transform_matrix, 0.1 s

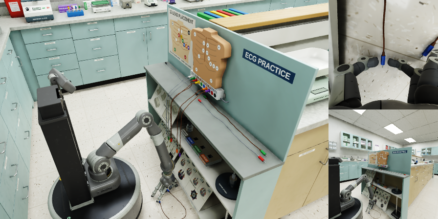R 503 -63 11, 0 0 -100, -97 -25 0, 22, tips 0 -24 158, 30 123 159, 0 21 160, -30 124 157. Base. Camera 4 -1159 1580, 33 76 -56, 91 -42 -2
matrix: 0.253 -0.967 -0.005 0.503 -0.967 -0.253 0.004 -0.063 -0.005 0.004 -1.000 0.011; gripper: 0.022; thumb: 0.000 -0.024 0.158; index: 0.030 0.123 0.159; middle: 0.000 0.021 0.160; ring: -0.030 0.124 0.157
base: 0.000 0.000 0.000

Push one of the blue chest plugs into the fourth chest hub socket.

matrix: 0.253 -0.967 -0.004 0.503 -0.967 -0.253 0.004 -0.063 -0.005 0.003 -1.000 0.009; thumb: 0.000 -0.023 0.158; index: 0.030 0.125 0.157; middle: 0.000 0.022 0.160
